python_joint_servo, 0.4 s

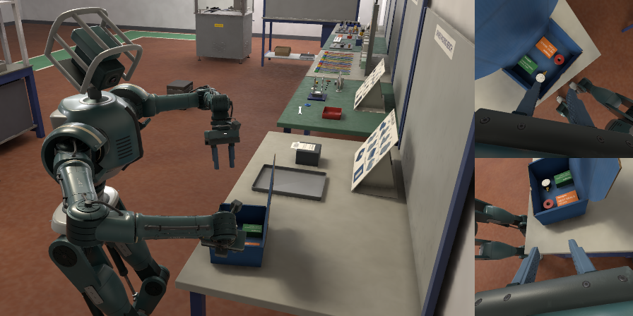R joints 83 63 -93 85 129 -74 -76, 473 -270 180, -8 65 -76, 99 0 -10, 50. L joints 87 38 -75 113 91 -83 16, 428 58 272, 13 -33 -94, -86 -50 6, 45. Torso joints 430. Base. Camera 606 -1228 903, -9 90 -42, 99 11 1
right.servo_j([1.456, 1.100, -1.622, 1.478, 2.248, -1.283, -1.318])
right.gripper.move(0.050)
left.servo_j([1.519, 0.658, -1.304, 1.967, 1.587, -1.443, 0.272])
left.gripper.move(0.045)
torso.move(0.430)
base.move(0.000, 0.000, 0.000)

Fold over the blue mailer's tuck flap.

right.servo_j([1.482, 0.970, -1.591, 1.340, 2.247, -1.328, -1.291])
left.servo_j([1.527, 0.636, -1.279, 1.873, 1.611, -1.448, 0.058])
